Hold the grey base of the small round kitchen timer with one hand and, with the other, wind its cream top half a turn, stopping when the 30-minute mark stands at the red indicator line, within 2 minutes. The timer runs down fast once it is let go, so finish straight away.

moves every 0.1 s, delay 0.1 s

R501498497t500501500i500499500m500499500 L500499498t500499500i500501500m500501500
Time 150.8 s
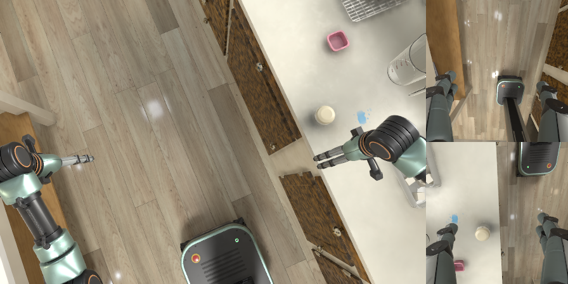C582 R586713272500600500408500462126t500425646i512574647m488574647e632639209 L395712262500600500593500538126t500575645i512426647m488426647e424675191

Rt500509500i500491500m500491500 L504500498500500499500t500491500i500509500m500509500
R501498498t500512500i500488500m500488500e500515498 L510502499501500498500t500488500i500512500m500512500
R501499500t500511500i500489500m500489500e497529496 L518503500503500495500t500489500i500511500m500511500
R501499503t500508499i500490499m500490499 L525504500504500490500t500491500i500511500m500511500
R503501509501502500500t500507500i500489500m500489500 L526503501505500487500t500493500i500511500m500511500
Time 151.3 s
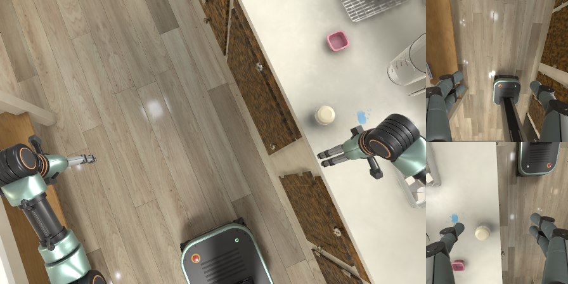C582 R586712273500600500408500462107t500437646i512561647m488561647e632645208 L401714263505600503592494538107t500563646i512438647m488438647e426677190

R503505517501504500500t500506500i500489500m500489500 L522503501506500486500t500494500i500511500m500511500
R503508523500505499500t500506500i500495500m500495500 L519502501506500486500t500494500i500504500m500504500
R503515533500508499500t500507500i500496500m500496500 L521503501506500485500t500494500i500504500m500504500
R504524542500511500500t500498500 L525503502507500483500t500500501i500501500m500501500
R504531544500513500500t500508501i500490500m500490500 L527503501508500481500t500494501i500510500m500510500
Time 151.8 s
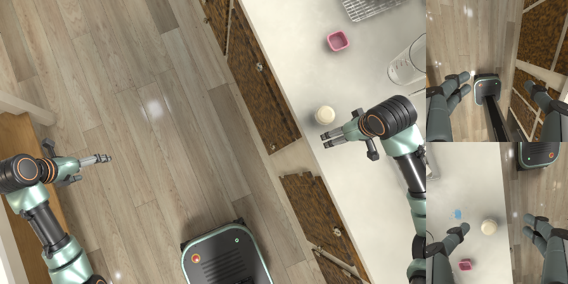C582 R589718287499600500404499472086t500447646i512550647m488550647e619673212 L414715264530594513588467536087t500553646i512449647m488449647e426682186

R504534541501513499500t500502500i500499500m500499500 L527501501508500481500t500498499i500502500m500502500
R504532534501511498500t500506500i500496500m500496500 L523500500507500484500
R503529526501509499500t500500499i500504500m500504500 L520500500506500487500t500499499
R503522517502506499500 L514500499504500490500
R503515510 L509500499503500493500
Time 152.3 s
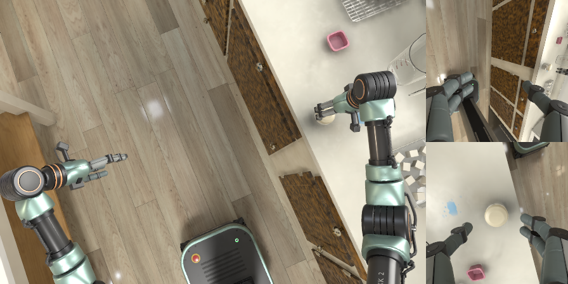C582 R590735306499600499400499491079t500450646i512547647m488547647e596683226 L427716266555580523574440530082t500551646i512452647m488452647e425688181

R502506504501501499500 L504499498i500499500m500499500
L502499498
R500499499 L500499499500500499500
hold
hold
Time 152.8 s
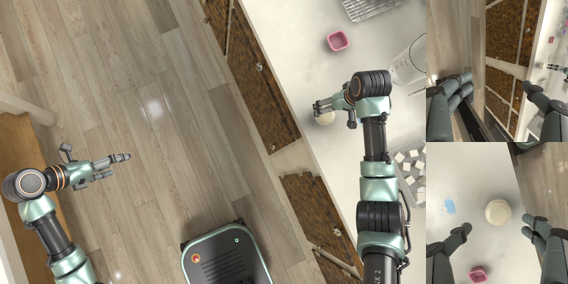C582 R591738308500600500400500492082t500450645i512549647m488549647e592683228 L429716266559577525571436529082t500550646i512451647m488451647e426689180

hold
hold
R500498497 L499498497
R499497496 L499498496
R499497497
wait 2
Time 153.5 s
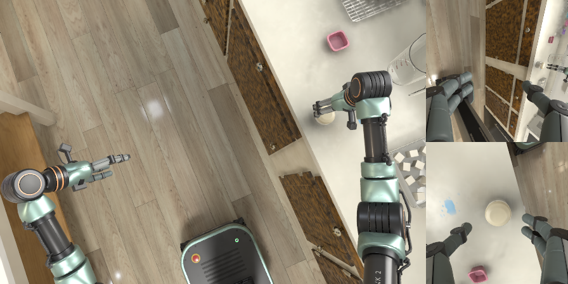C582 R591738307500600500400500492082t500450645i512549647m488549647e593683227 L429716265559577525571436529082t500550646i512451647m488451647e425689180

hold
R499504498
R499511498
R498520498
R498525499t500503500i500497500m500497500
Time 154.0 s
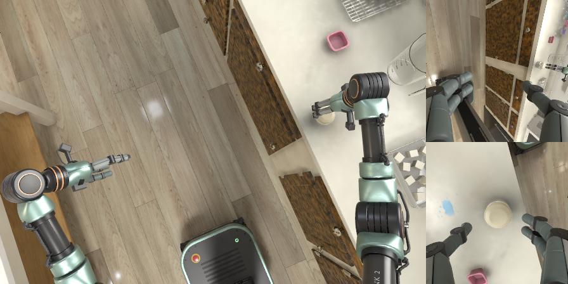C582 R591741307500600500400500492082t500450645i512549647m488549647e592684227 L429716265559577525571436529082t500550646i512451647m488451647e425689180

R499525499t500507500
R499520498t500504500
R499513498t500510500i500490500m500490500
R500508498t500508500i500489500m500489500
R500503498t500508500i500488500m500488500
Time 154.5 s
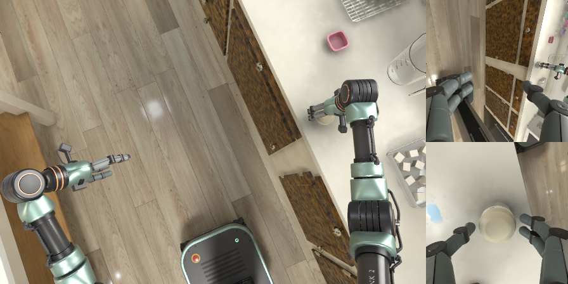C582 R590752307500600500400500492068t500457646i512542647m488542647e588686228 L429716265559577525571436529082t500550646i512451647m488451647e425689180

Rt500501500i500499500m500499500
R499499499t500510499i500493499m500493499
R500499499t500522495i500485497m500485497
Rt500531490i500476494m500477494
Rt500529491
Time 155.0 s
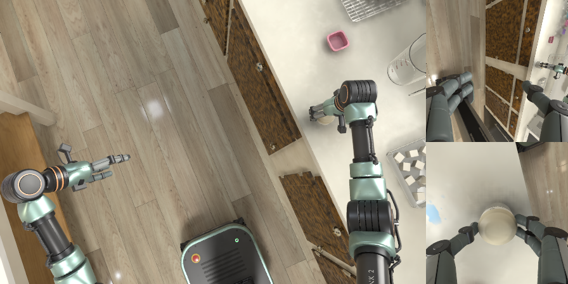C582 R590753308500600500400500492053t500465645i512536646m488535646e588686228 L429716265559577525571436529082t500550646i512451647m488451647e425689180

R499497498t500529491i500475494m500476494 L501499499
R499493498t500528492i500476495m500477495 L504499499
R499487498t500527492i500477495 L508498499501500498500
R497479497500500501500t500526492i500478495m500478495 L512498498502500495500
R493471495500500502500t500526493m500479495 L514498498503500492500
R481467492499500506500t500525493 L515499499505500489500
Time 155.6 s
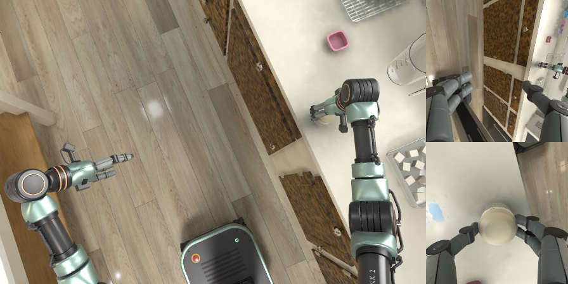C582 R590749307500600500400500492053t500465645i512535646m488535646e589685227 L432716266562575525569433528082t500550646i512451647m488451647e427690179

R469470489498499510500 L516499499506500487500
R458476488497499513500 L516500499506500486500
R451482487496499516500i500479495 L516500499506500486500
R449487486495499518500 L516499500506500486500
R449488485494499518500 L518499500506500486500
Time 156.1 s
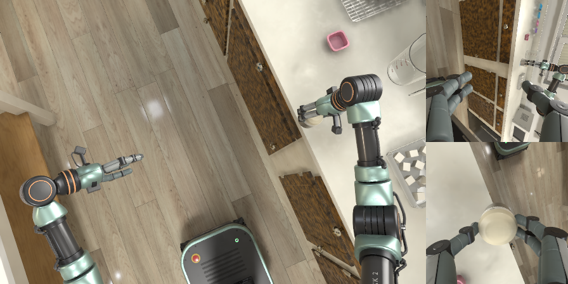C582 R572736303481598496402481492053t500465645i512535646m488535646e591686226 L441716266576556532552417521082t500550646i512451647m488451647e428694175

R450488485494499518500 L518499499506500486500
R450488484494499519500 L518499499506500486500
R453487484494499518500 L517499499506499486500
R453486484493499518500 L517500500506499486500
R454485484493499518500 L517500499506500486500
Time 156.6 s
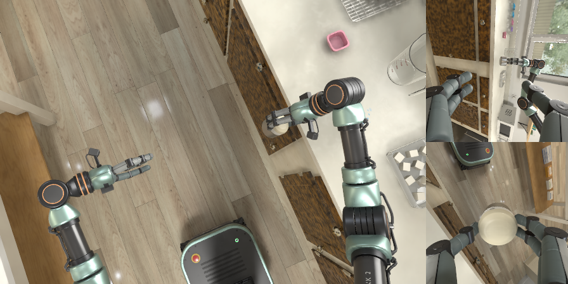C582 R545730295450585485414449494053t500465645i512535646m488535646e586689225 L451715267588531537529405511082t500550646i512451647m488451647e431698172

R454483484492500518500 L518499500506500485500
R457482484492500518500 L519499500506500485500
R458481484492499518500 L519500500506500486500
R460480484491499518500 L519500499506500486500
R461479484491499517500 L518499499506500487500
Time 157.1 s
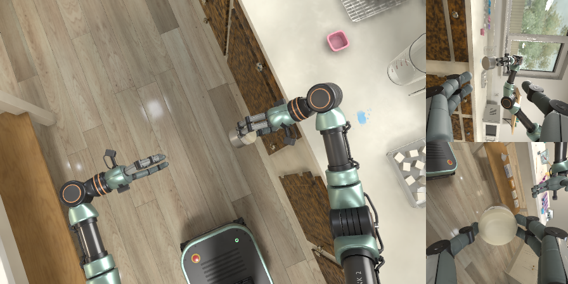C582 R521721287426562474435424502053t500465645i512535646m488535646e579693224 L461715268592503538503400501082t500550646i512451647m488451647e435699172

R461478484491499517500 L517499499506500487500
R464479484491499516500 L515499500505500488500
R467482485491499514500 L515499500504500490500
R471486487493500511500 L515498499503500493500
R479491490496500507500 L512499498502500496500
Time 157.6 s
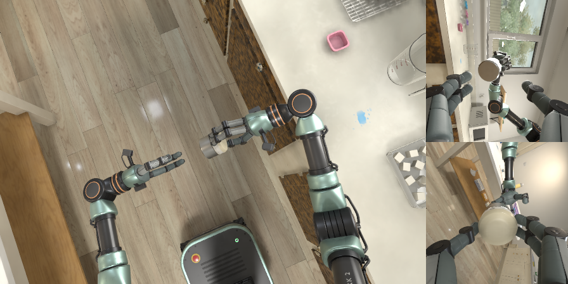C582 R501711279413533464459410515053t500465645i512535646m488535646e571696222 L470714269590479537480402491082t500550646i512451647m488451647e439697176

R485495492 L509499498501500498500
R493497495499500501500 L505497499
L502498498
hold
R500499499 L500499498
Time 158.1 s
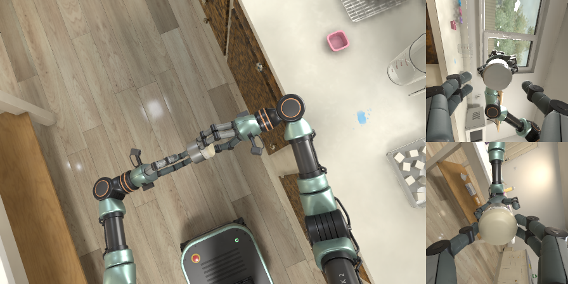C582 R494708277411526463465408519053t500465645i512535646m488535646e567698221 L474714269589474537477403490082t500550646i512451647m488451647e442697177

L501498499
L506496500
L512494502t500497500i500503500m500503500
L518493504500500499500t500494500i500504500m500504500
L521492505t500497500i500503500m500503500
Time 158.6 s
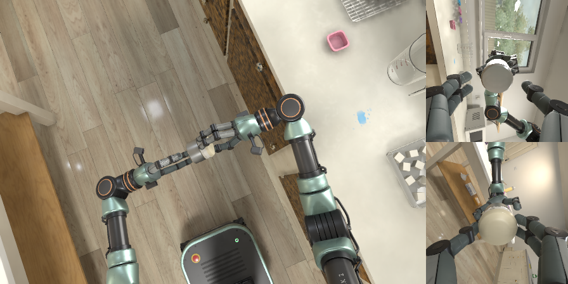C582 R494708277411526463465408519053t500465645i512535646m488535646e567698221 L478713270589474537477403490079t500549646i512452647m488452647e443697177

L517493504t500490500i500509500m500509500
L511495503i500511500m500511500
L505497501t500492500i500512500m500512500
L502498499t500499500i500501500m500501500
Lt500489498i500507499m500508499
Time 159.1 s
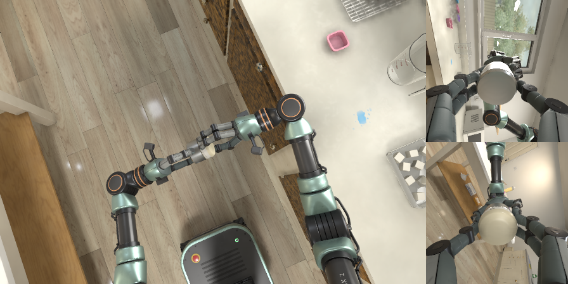C582 R494708277411526463465408519053t500465645i512535646m488535646e567698221 L484711273589474537476403490058t500539646i512464647m488464647e447696179

L500498498501500500500t500477495i500515497m500515497
Lt500468490i500524494m500524494
hold
R500498498498500500500 Li500524494m500524494
R500498498488503496500 Lt500472492i500523495m500523495
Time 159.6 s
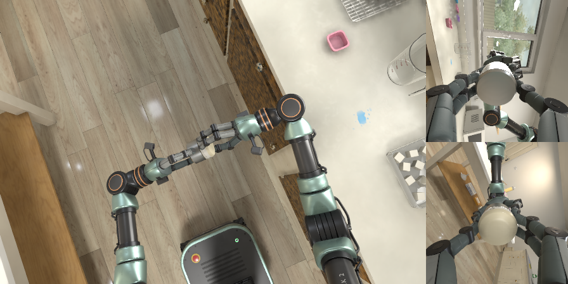C582 R494709277411526463465408519053t500465645i512535646m488535646e567698221 L485711273589474537476404489053t500535645i512465646m488465646e447695179

R499498498476507490500 Lt500473492i500522495m500522495
R499498498464511485500 Lt500474493
R500498498455513482500 Li500521495m500521495
R500498498452514480500 Lt500475493
R500498499451514479500
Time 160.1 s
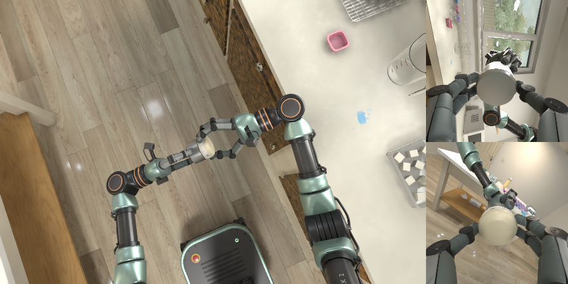C582 R494708277411526463455445570053t500465645i512535646m488535646e567698221 L485711273589474537476404489053t500535645i512465646m488465646e447695179

R500498499452514480500 Lm500520495
R500499498451515480500 L499499499i500520496
R500499498450515480500
R500498498451514480500 L500499498
R500498498451514480500
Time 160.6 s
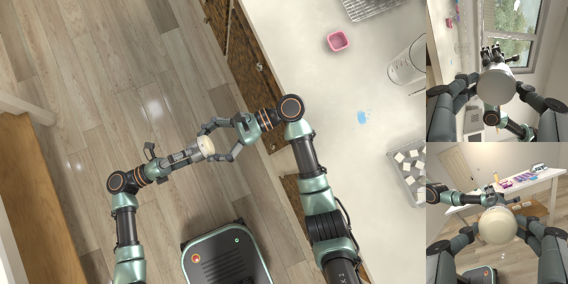C582 R494708277411526463474537589053t500465645i512535646m488535646e567698221 L484711273589474537476404489053t500535645i512465646m488465646e447695179

R500498498451514480500
R500498498451514480500
R500498498451514480500
R500499498450514479500 L500499497
R500499498451514480500
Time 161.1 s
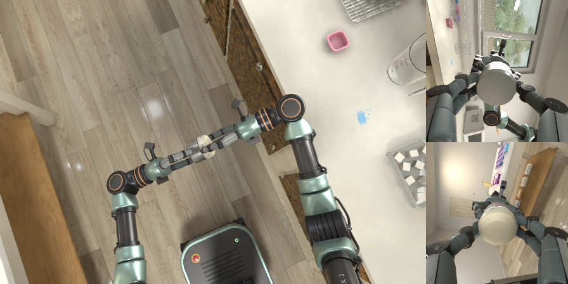C582 R494708277411526464517595526053t500465645i512535646m488535646e567698221 L485711273589474537476403490053t500535645i512465646m488465646e447695179

R500498498459512484500
R500498498468509488500
R500498498482505493500
R499498498493502497500
hold
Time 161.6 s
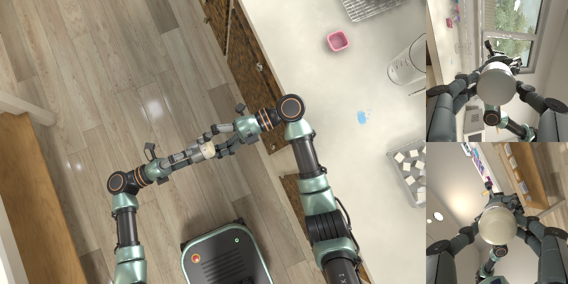C582 R494708277411526463538587469053t500465645i512535646m488535646e567698221 L485711273589474537476404490053t500535645i512465646m488465646e447695179

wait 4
L500498497
hold
hold
L500498498
hold
Lt500487498i500510499m500510499
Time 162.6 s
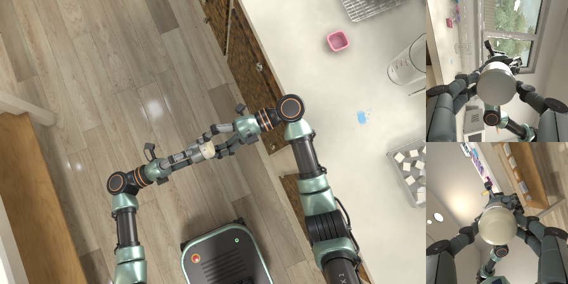C582 R494708277411526463538587469053t500465645i512535646m488535646e567698221 L485711273589474537476404489053t500535645i512465646m488465646e447696179

L499498498t500501500i500501500m500501500
L499498497t500502500i500499500m500499500
L498498497t500502500i500497500m500497500
R502498499 L498499497t500503500i500496500m500496500
R506498501 L498499497t500507500i500492500m500492500
R512499504501500498500 L496499496t500515500i500485500m500485500
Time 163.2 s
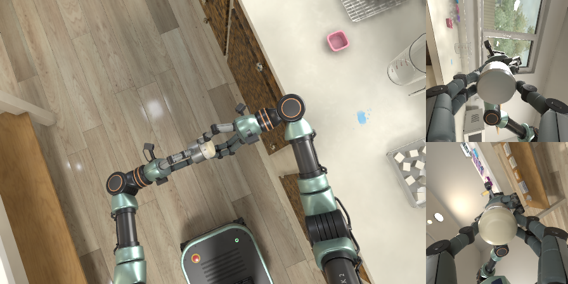C582 R495708277411526463538587468053t500465645i512535646m488535646e567698221 L484711272589474537476404489061t500539645i512461647m488461647e447696179

R518500506502500496500 L494500495t500516500i500484500m500484500
R525504508504500494500 L491501494
R530508510506501491500 L489502494
R534513511508501488500 L488502493
R536515512509500485500 L488502493
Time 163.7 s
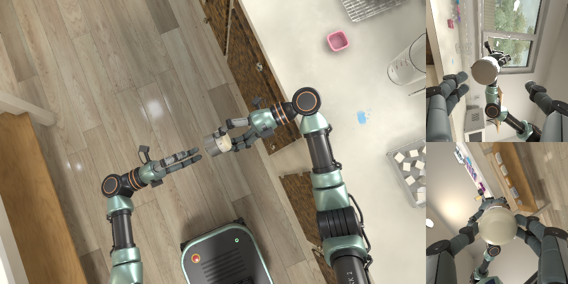C582 R507712282414538466548584474053t500465645i512535646m488535646e573695223 L480712271589474537476404489094t500556645i512445647m488445647e445696178

R538517512509501484500 L489502493
R539517513509501483500 L492501495
R540517512509501483500 L495500496
R540515512509501483500
R541515512508501483500
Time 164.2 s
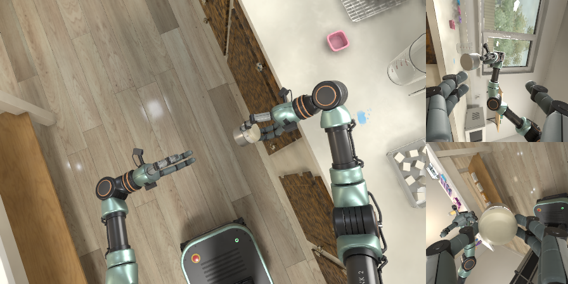C582 R528722290429566476570570486053t500465645i512535646m488535646e582691225 L476714269589474537476404489095t500556645i512445647m488445647e443697177

R541514512508501482500
R542512512507500482500
R544511512507500482500
R545510512507501482500
R545510511507501482500
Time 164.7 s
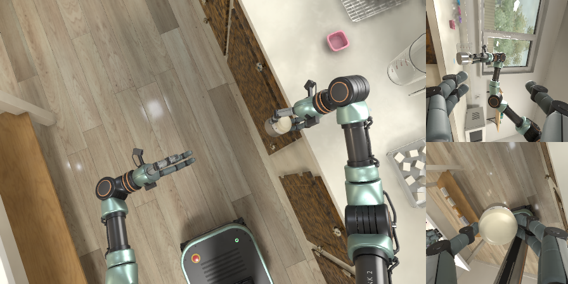C582 R552730297454588487589545493053t500465645i512535646m488535646e588688226 L476714269589474537476404489095t500556645i512445647m488445647e442697177

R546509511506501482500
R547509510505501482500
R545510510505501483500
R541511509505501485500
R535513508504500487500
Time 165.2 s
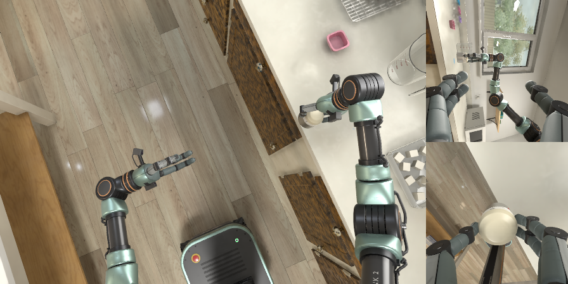C582 R577737304484599496599516494053t500465645i512535646m488535646e592685226 L476714269589474537476404489095t500556645i512445647m488445647e442697177

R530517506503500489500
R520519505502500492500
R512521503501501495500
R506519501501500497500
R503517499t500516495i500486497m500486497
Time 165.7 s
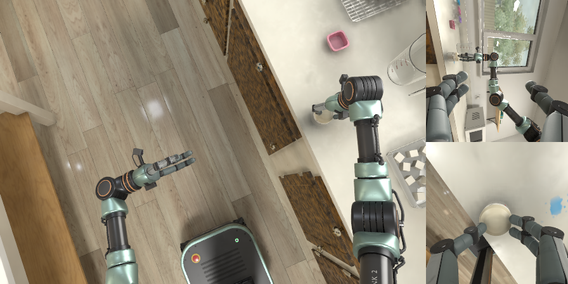C582 R589747308499600500600501494023t500482641i512522644m488522643e590685227 L476714269589474537476404489095t500556645i512445647m488445647e442697177

R500515498t500480506i500514504m500514504
R498517498t500472509i500519506m500519506
R500501501500500500500t500467509i500522506m500522506
Rt500464509i500509501m500510502
Rt500468506i500500499m500501500
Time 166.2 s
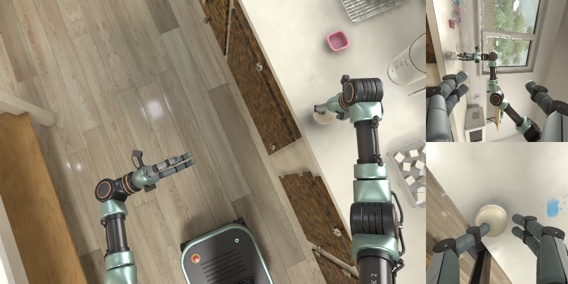C582 R591747308500600502600500494044t500473644i512535648m488534647e589684228 L476714268589473537476404489095t500556645i512445647m488445647e442696177

Rt500487501i500496499m500496499
Rt500502500
Rt500513499
R500497497t500514499
Rt500511499i500499500
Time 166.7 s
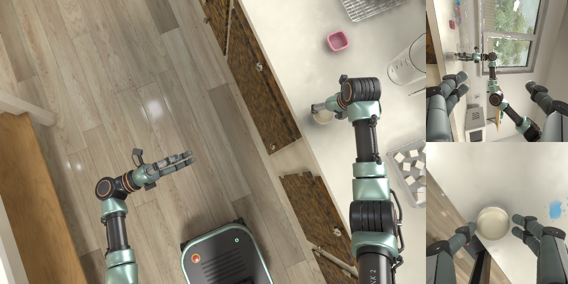C582 R591749308500600501600500494056t500459647i512532647m488532646e589685228 L476714269589474537476404489095t500556645i512445647m488445647e442697177

Rt500508499
R499499499t500502499i500502500m500503500
R499496498t500492499i500511500m500512500
R500492498t500480499i500519500m500523500
R500485498t500477500i500521500m500524500
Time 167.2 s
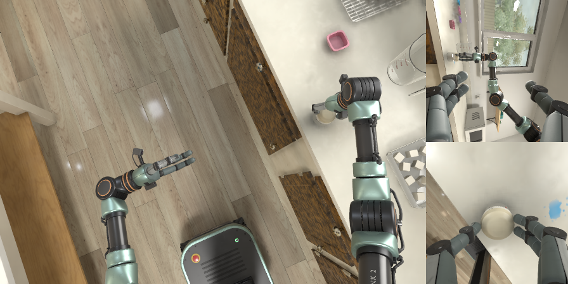C582 R591748309500600501600500494058t500462645i512537647m488538647e589685228 L476714269589474537476404489095t500556645i512445647m488445647e442697177

R499479498t500484500m500514500
R499472498t500493500
R499465498m500499500
R500463498m500499500
R500464498
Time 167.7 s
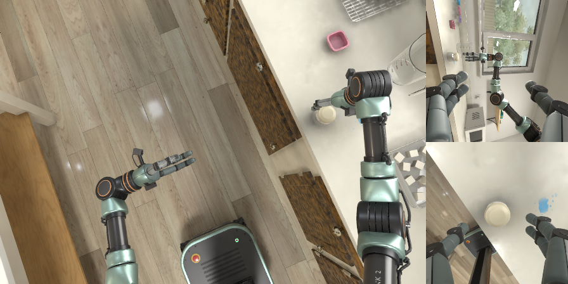C582 R591735309500600502600500494095t500444646i512555647m488556647e592683228 L476714269589474537476404489095t500556645i512445647m488445647e442697177

R499473498
R499481498
R499490498
hold
hold
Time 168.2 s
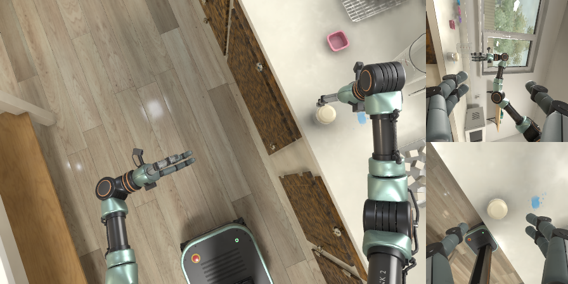C582 R591725308500600501600500494095t500443645i512555647m488556647e595680229 L476714269589474537476404489095t500556645i512445647m488445647e442697177

hold
hold
hold
hold
hold
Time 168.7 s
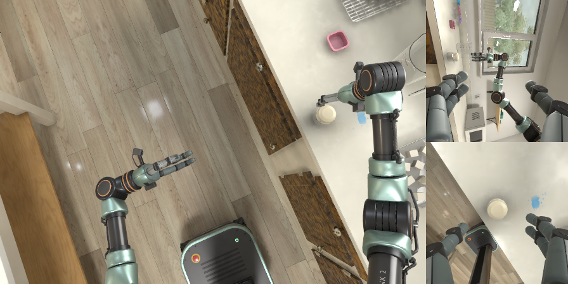C582 R591725308500600501600500494095t500443645i512555647m488556647e595680229 L476714269589474537476404489095t500556645i512445647m488445647e442697177

hold
hold
hold
hold
hold
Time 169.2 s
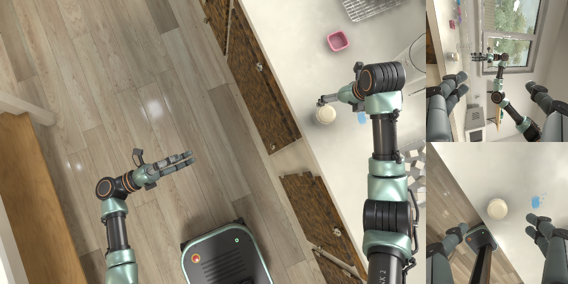C582 R591725308500600501600500494095t500443645i512555647m488556647e595680229 L476714269589474537476404489095t500556645i512445647m488445647e442697177

hold
hold
hold
hold
hold
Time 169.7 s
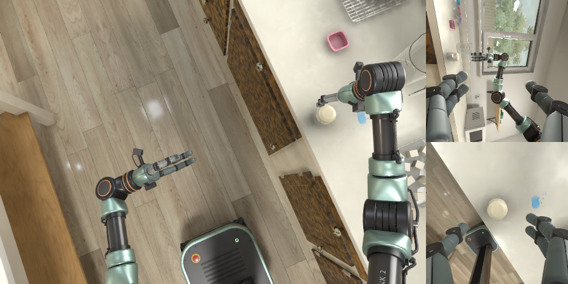C582 R591725308500600501600500494095t500443645i512555647m488556647e595680229 L476714269589474537476404489095t500556645i512445647m488445647e442697177

done
